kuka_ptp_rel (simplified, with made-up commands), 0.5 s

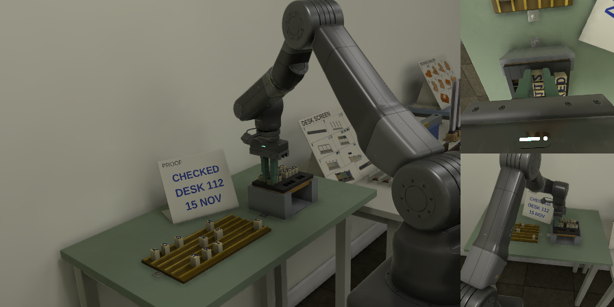R joints 18 57 63 0 59 -108, 631 -249 108, 0 0 -100, 100 0 0, 19. Torso joints 504. Base. Camera -202 784 609, 66 -69 -30, -73 -68 -6

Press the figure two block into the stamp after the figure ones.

PTP_REL {A1 0.01, A2 -0.74, A3 0.14, A4 0.00, A5 0.49, A6 -0.02}
GRIP(31.1)
